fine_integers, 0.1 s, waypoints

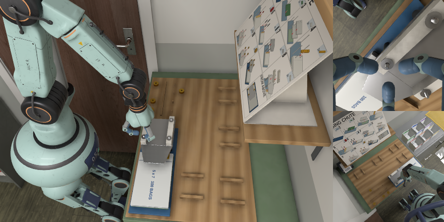R 286 3 114, -1 1 -100, 98 20 0, 30, tips 0 -23 132, 20 12 132, -20 12 132. Base. Camera 482 -573 932, -12 64 -76, 99 11 -6
28573,293,11438,-19839,-24249,-10,3021,0,-2316,13239,1986,1154,13237,-2007,1160,13230,0,0,0

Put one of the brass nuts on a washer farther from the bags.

28355,3397,12338,-16037,-26915,10,3277,0,-2412,13245,2101,1235,13237,-2164,1233,13232,54,-13,-2
